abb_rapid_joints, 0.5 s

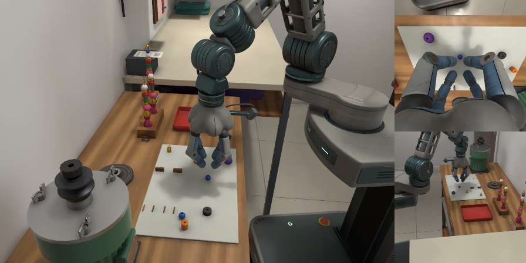R joints 46 -81 24 110 0 45 -1, 480 90 79, 0 0 -100, 82 57 0, 26, tips 0 -23 157, 23 0 158, 0 23 157, -24 0 157. Torso joints 521. Base. Camera 571 719 555, -8 -84 -53, -100 9 1
MoveAbsJ [46.2,-80.6,24.5,110.3,-0.1,45.4,-0.6], vmax, fine, tool0;
g_MoveTo 26.4;
Set_thumb [0.0,-22.7,157.1];
Set_index [22.8,0.0,157.7];
Set_middle [0.0,22.7,157.4];
Set_ring [-23.6,0.0,157.4];
Set_torso [520.9];
Set_base [0.0,0.0,0.0];

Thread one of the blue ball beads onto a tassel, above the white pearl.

MoveAbsJ [45.7,-79.9,31.1,111.4,-0.1,37.6,-0.8], vmax, fine, tool0;
g_MoveTo 26.6;
Set_thumb [0.0,-22.6,157.1];
Set_index [23.5,0.0,156.9];
Set_middle [0.0,22.5,157.4];
Set_ring [-23.7,0.0,157.1];
Set_base [0.1,0.0,0.0];
